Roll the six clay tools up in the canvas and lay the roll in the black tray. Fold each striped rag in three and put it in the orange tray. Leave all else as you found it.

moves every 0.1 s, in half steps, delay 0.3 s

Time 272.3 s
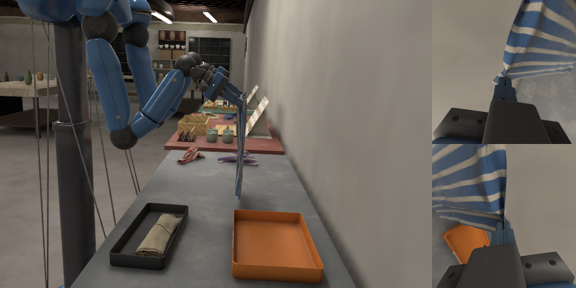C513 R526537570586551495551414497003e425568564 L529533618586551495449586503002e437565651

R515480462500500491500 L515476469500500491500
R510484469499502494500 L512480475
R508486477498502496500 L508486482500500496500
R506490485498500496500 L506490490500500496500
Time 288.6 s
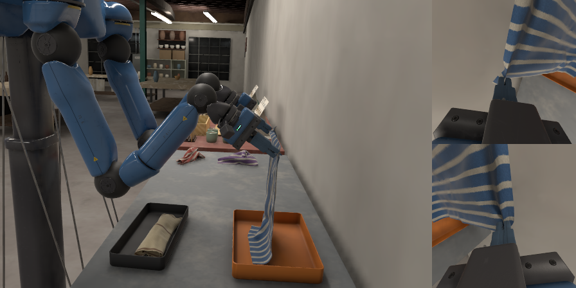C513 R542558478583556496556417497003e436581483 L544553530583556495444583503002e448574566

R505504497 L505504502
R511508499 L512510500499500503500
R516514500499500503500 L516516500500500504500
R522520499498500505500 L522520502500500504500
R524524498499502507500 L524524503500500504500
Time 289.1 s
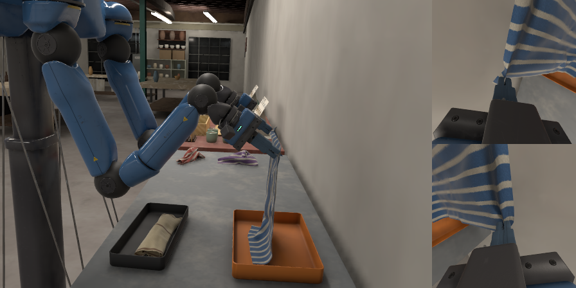C513 R542559478583556496556417497003e436581483 L545553530583556495444583503002e448574566

R524524498 L525526500500498504500
R524524498500500504500 L525526500501498506500
R524524498500500504500 L524524503501500506500
R522522499500500504500 L523522501500500504500
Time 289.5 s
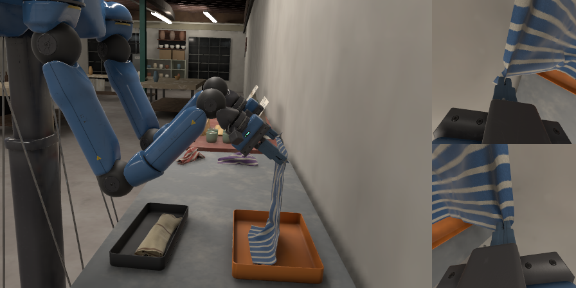C513 R547563478580559495559420497003e438580483 L550558530581559495441581503002e450573566

R522522499500500504500 L523522501500500504500
R520518498500500504500 L520520503500500504500
R515514498 L515516503
R511510499499502503500 L512510500501500502500
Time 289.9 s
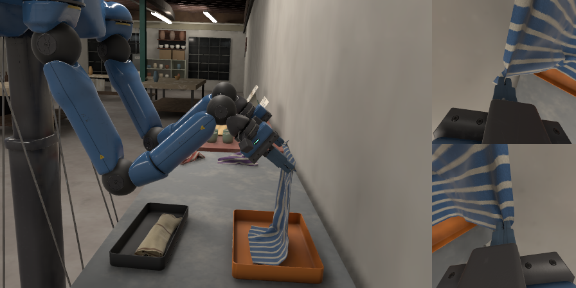C513 R552568478578562496562421497003e441579483 L555563529578562496438579504002e452572566

R506508499 L507508501
R500508500499500503500 L499508503499500503500
R491512500 L492512502
R484516500501500502500 L485516502502500504500
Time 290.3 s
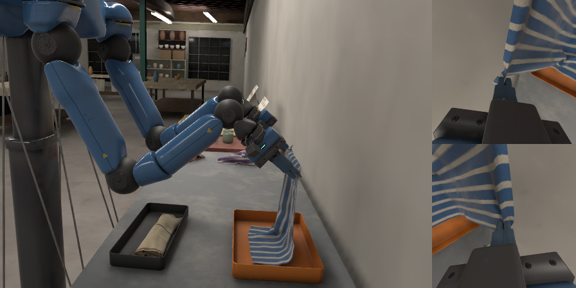C513 R556572478577564496564423496003e443578483 L559566529577564496436577504002e454571566

R479520500500502504500 L480520502502500504500
R479522500 L479524503500498504500
R478524501499500503500 L477526504500498504500
R475524500500500504500 L477526504500500504500
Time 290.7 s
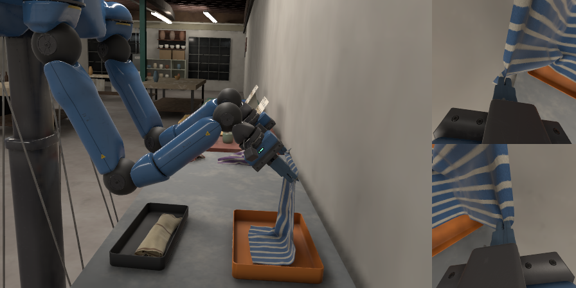C513 R553575478575566496566425496003e442578483 L556570530575565495435576504002e453572567

R477524499500500504500 L477526504500500504500
R478524501500500504500 L479524503500500504500
R479522500500500504500 L479522503500500504500
R482520501 L480520502500500504500
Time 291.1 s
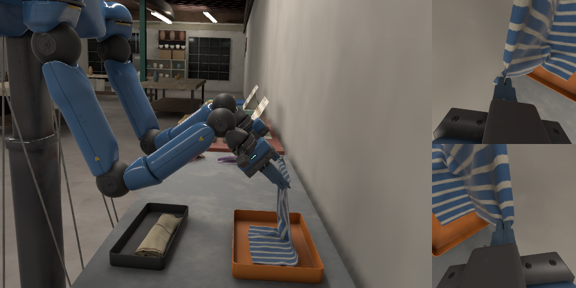C513 R548580479573568496568427496003e437580484 L552575530573568496432574504002e449574569

R484516500499502503500 L485516502
R488512500499502503500 L489512501501500502500
R493508499 L492508502501500502500
L496504500
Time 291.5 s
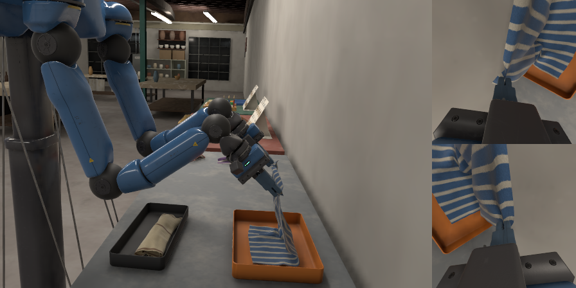C513 R544585479572570496570428496003e432582484 L547580530571570495430572504002e446576570

R497500499
R499500498
hold
hold
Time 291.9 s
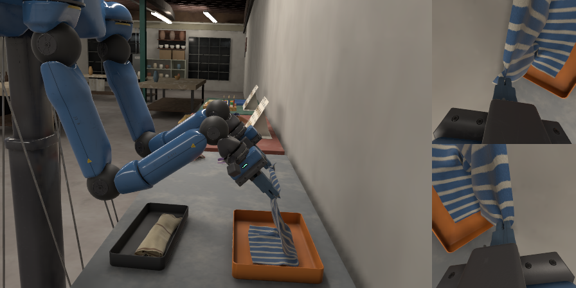C513 R543586479571570496570429496003e431583484 L546581530571570496430571504002e444577571

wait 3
R497504499501500502500 L496506502501498502500
R493512499499500503500 L494512501
R488518500499500503500 L489518501499500503500
R487524501499500503500 L488524502500500504500
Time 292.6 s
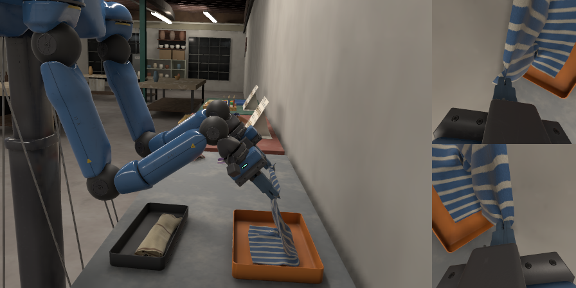C513 R543587479571571496570429496003e431583484 L546582530571570496430571504002e444577571

R486528499500500504500 L486526503500500504500
R486528499 L485528502500500504500
R486528499500500504500 L487530501500500504500
R486530499500500504500 L487532501500500504500
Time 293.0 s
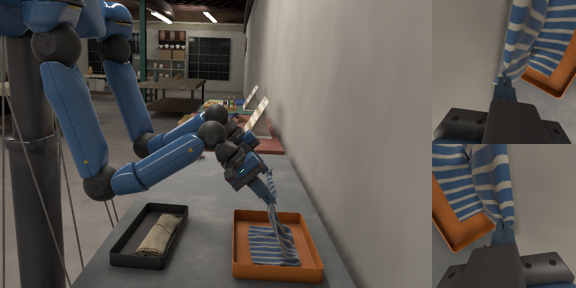C513 R540591479569572496572431496003e428583484 L544586530569572496428569504002e443578571

R490532499500502504500 L489532501501500506500
R493532499498502505500 L492530502501500506500
R493532499499500507500 L494530501501500506500
R496530500501500506500 L494530501501500506500
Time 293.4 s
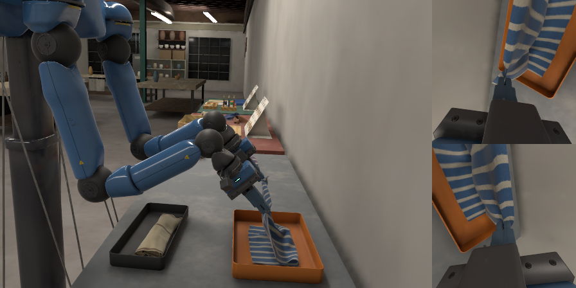C513 R537598479567574497574433496003e425584484 L541593530567575496426567504002e440580573

R497524499500500504500 L496526502500500504500
R497520499500500504500 L496522502500500504500
R497516499 L496516502
R497510499499500503500 L498512501
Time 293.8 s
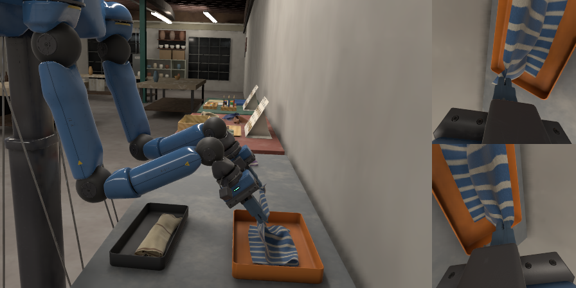C513 R536605479563577497577437495003e423585484 L539599530563577496423563505002e439580574

L501506502501498502500
R500500500
hold
L498500501
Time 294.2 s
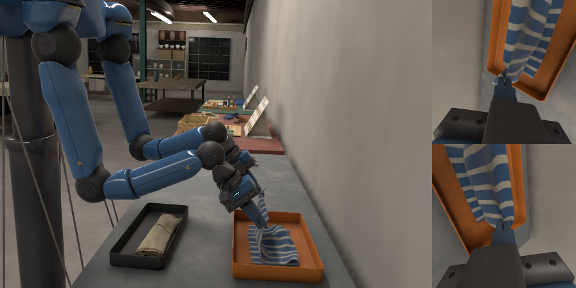C513 R536608479562579497579438496003e423585484 L539603530562578496422562505002e438580574

hold
R499500498
R501506497 L501506502
R504514498 L503514501
R506522499 L507522501
R509526500 L512526500
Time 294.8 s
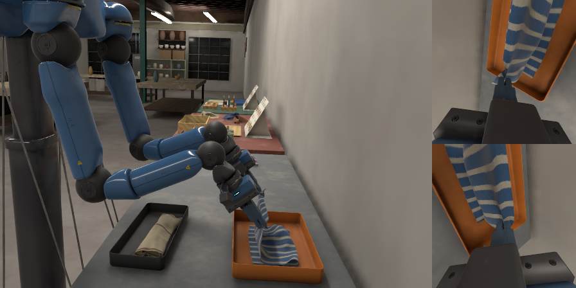C513 R536608479562579497579438496003e423585484 L539603530562579497421562504002e439580574

R513524499 L517526502
R517520498 L523524501
R519518497 L527522499
R521516497 L529520498
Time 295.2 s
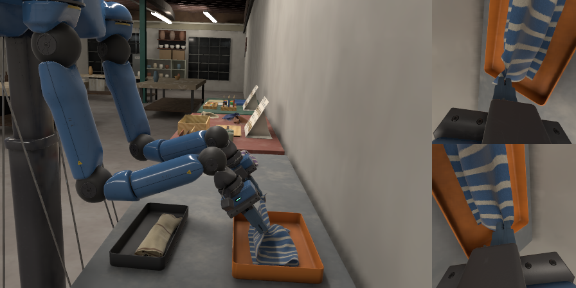C513 R537612479561579497579438496003e424585484 L541607530562579497421562505002e439580574

R520516498 L527520499
R520518498 L527522499
R520518498 L527522499
R521516497 L525524500
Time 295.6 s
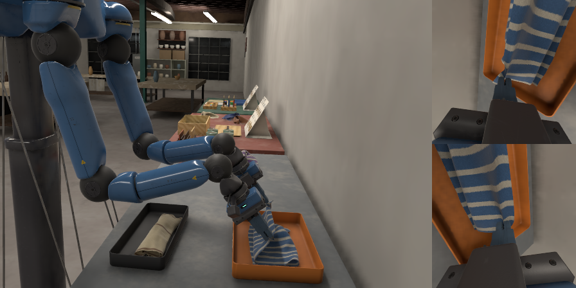C513 R542616479561579497579438496003e427584484 L546612530562579497421562505002e442579573

R520518498 L525524500
R520518498 L524524498
R520520498 L524524498
R517520498 L522526499
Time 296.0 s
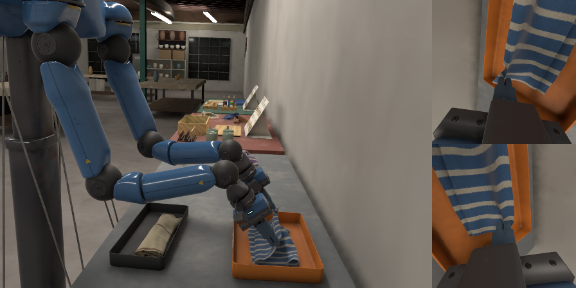C513 R546620479561579497579438496003e430583484 L552618530562579497421562505002e447576571

R515520498 L521526500
R514520497 L519524501
R512516498 L516520500
R509512500 L513516499
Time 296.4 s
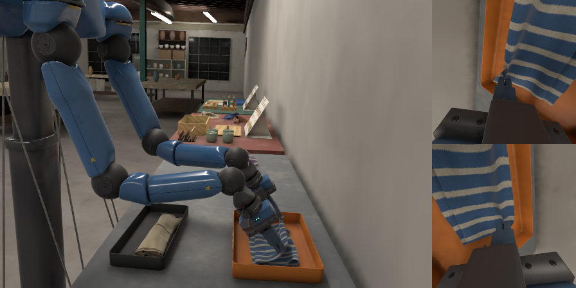C513 R550625478561579497579438496003e434581484 L557623529562579497421562505002e451574570

R506510499 L509514500
R504508498 L507508501
L503504501
hold
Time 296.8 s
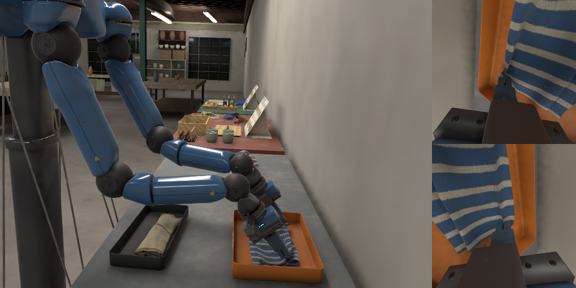C513 R553629478562579497579438496003e437580483 L561628529562579497421562504002e455571568

hold
R502498499500502500505 L501498502500500500510
R504496500500502500513 L503496501500500500514
R506494499 L507496501
R509492500500500500520 L509494500500500500526
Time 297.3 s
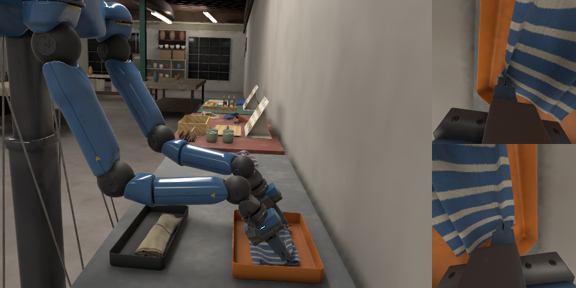C513 R554630478562579497579438496003e438580483 L562629529562579497421562504002e456571568

R511492499 L511490499
R512490500500500500512 L511490499501500502513
R513488499499500503500 L513488499499500503500
R518482499501500506505 L516482500500500504505
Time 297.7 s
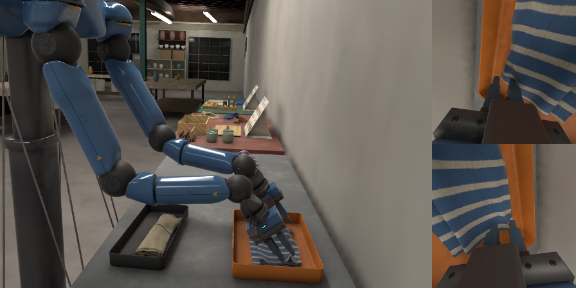C513 R555629478561579496579438495027e439579483 L563629529562579497422562504026e457570568

R522474499501500511500 L520474498500500509500
R522468499501500513500 L517468498502500515500
R507460501500500516500 L504462498501500518500
R487458501500500521500 L488458500502500520500
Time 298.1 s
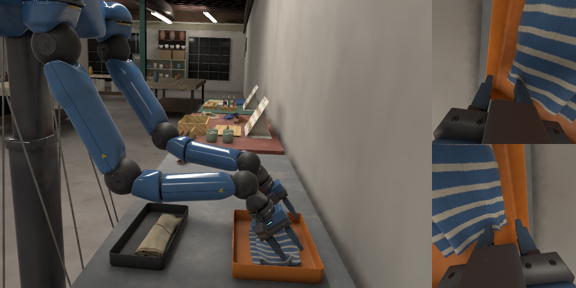C513 R558626478560580497580440495044e443577483 L566626529560580497420560505044e460567567

R476456502502500520500 L479456503502500520500
R474454503502500520500 L479456503500500521500
R476456502502500520500 L479458503500500521500
R477460504502500520500 L480460504502500520500
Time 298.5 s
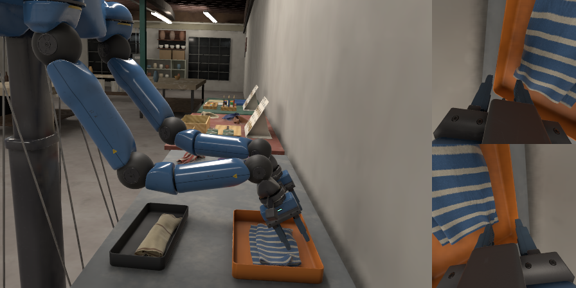C513 R560618478549587497587451495044e451573483 L567618529549587498413549505044e466562565

R476476522502498515500 L482478517503504514500
R475494546500498509500 L484494534502508508500
R469502568499500507500 L481502552501512506500
R461502583499500507500 L476502564502514508500
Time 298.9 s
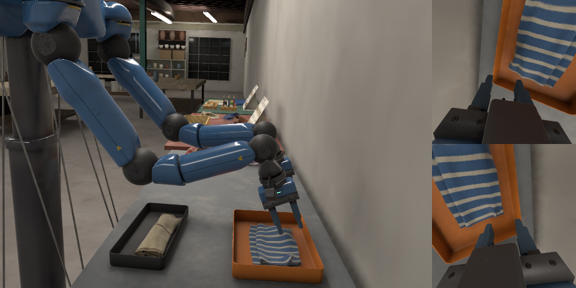C513 R554609478536593498593464494044e455571483 L562608529536593498407536505044e469559565

R460502588500498509500 L475502566502514508500
R461502586500498509500 L475502566504514507500
R460502584500498509500 L477504565505514509500
R461502586500498509500 L477504565505516509500
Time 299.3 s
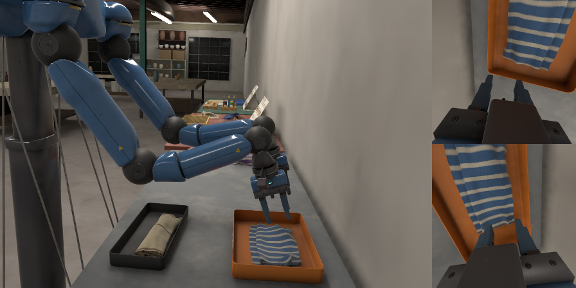C513 R548608492530595498595470495044e453572488 L558608540529595497406530514044e467563570

R461502586500498509500 L477502565503516510500
R459502587500498509500 L475502566503514510500
R459502587501500511500 L476500568504514507500
R461502586501500511500 L475502566504514507500
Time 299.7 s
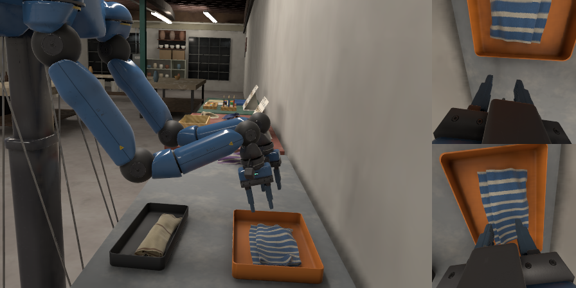C513 R539609511523597498597477496044e450573495 L553609555523597496406524526044e463568578

R461500586502498508500 L477502565503514510500
R459502587502498508500 L475502566503516510500
R459502587500498509500 L475502566505516509500
R461502586500498509500 L475502566505514509500
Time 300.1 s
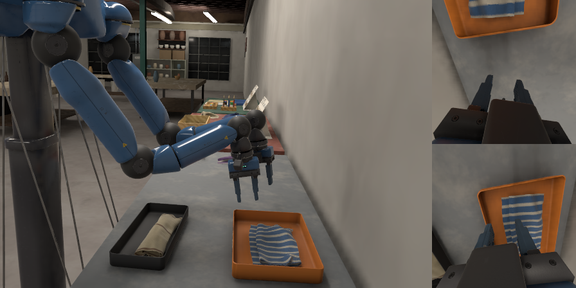C513 R530609530516599499599484497044e448573503 L547609569517598496409517537044e461571584

R461500586500498509500 L475502566502514508500
R460500584500498509500 L477502565502514508500
R461500583502500508500 L478500563505514509500
R463502578502500508500 L478500560504514507500
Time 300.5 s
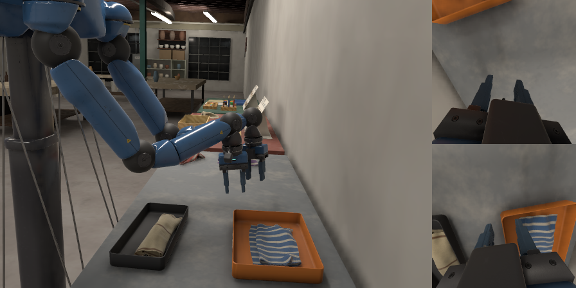C513 R521610550510599499599490498044e448571511 L542610584510600497413510548044e459572590

R468500566501498506500 L481500552503512505500
R474500553501498506500 L485500543503508505500
R483500539 L490500531503506505500
R488500527499500503500 L493500520502504504500
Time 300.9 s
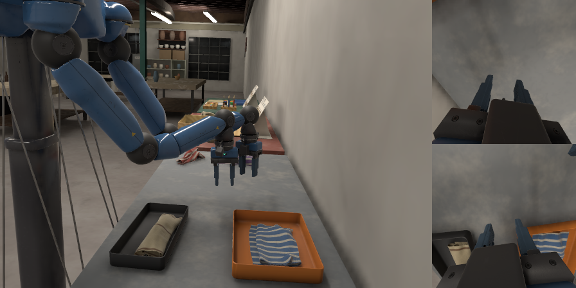C513 R512610568504600500600496499044e448567520 L537610599504600498418504557044e458573595

R493500516501500502500 L496500509
hold
hold
hold
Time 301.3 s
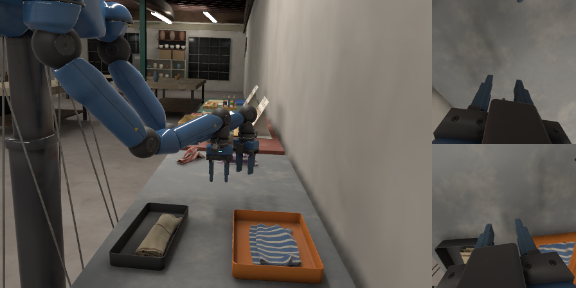C513 R508610578501600499600499499044e448564525 L534610606500600500421500562044e457573598

hold
hold
B500503500
B500507500
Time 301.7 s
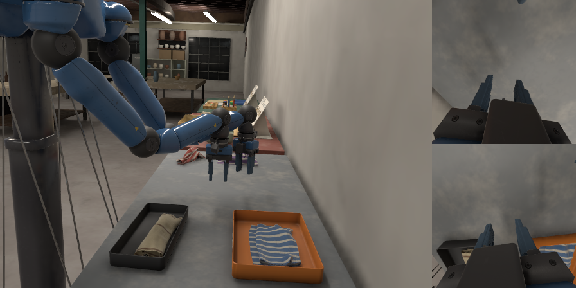C513 R507610578500600500600500499044e448564525 L534610606500600500421500562044e457573598

B500513500
B500518500
B500523501
B500528501
L499500503 B500532500
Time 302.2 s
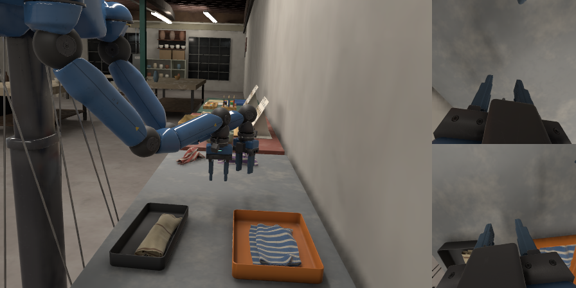C513 R507610581500600500600500499044e448564528 L534610609500600500421500562044e458573601

B500536500
B500540501
B500544501
B500547501
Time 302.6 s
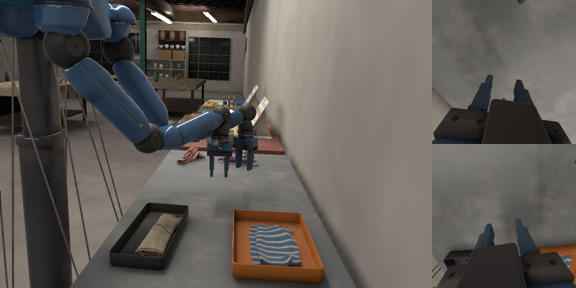C513 R508610593500600500600500500044e449564540 L535610621500600500421500561044e458573613

B500549501
B500552501
B500555500
B500557500
